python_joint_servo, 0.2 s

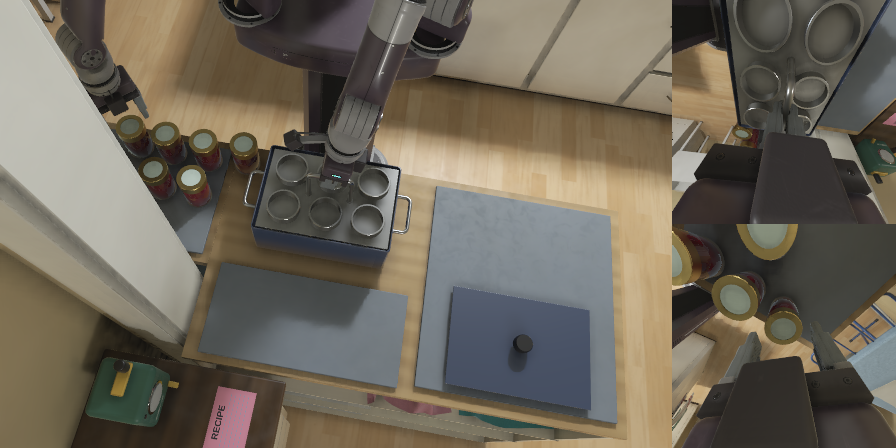R joints 41 17 34 104 0 26 -85, 316 -409 127, -1 0 -100, 70 -71 -1, 72. L joints -18 10 34 98 16 35 96, 400 39 186, 0 -16 -99, 100 0 0, 9. Torso joints 833. Base. Camera 869 96 1080, -39 -3 -92, -18 98 4
right.servo_j([0.708, 0.289, 0.596, 1.815, -0.006, 0.448, -1.483])
right.gripper.move(0.072)
left.servo_j([-0.320, 0.179, 0.595, 1.716, 0.275, 0.614, 1.672])
left.gripper.move(0.009)
torso.move(0.833)
base.move(0.000, 0.000, 0.000)

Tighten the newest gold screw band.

right.servo_j([0.709, 0.300, 0.602, 1.810, -0.007, 0.436, -1.478])
left.servo_j([-0.321, 0.191, 0.605, 1.713, 0.282, 0.596, 1.664])
left.gripper.move(0.000)
